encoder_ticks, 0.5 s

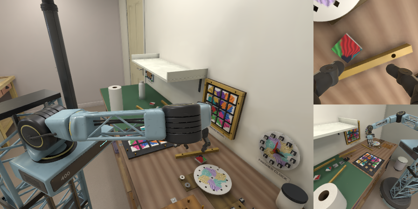R joints -8 79 69 90 -75 70 -100, 539 545 1051, -6 -1 -100, -97 -22 6, 78, tips 0 -52 176, 30 124 157, 0 49 178, -30 124 157. Torso joints 757. Base. Camera 643 -313 1734, -36 83 -42, 91 40 1
1956,2946,2838,3072,1198,2845,913,78,0,-52,176,30,124,157,0,49,178,-30,124,157,757,0,0,2048

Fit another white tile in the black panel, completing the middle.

1961,2970,2827,3011,1194,2846,834,79,0,-52,176,30,124,157,0,49,178,-30,125,158,756,0,0,2048
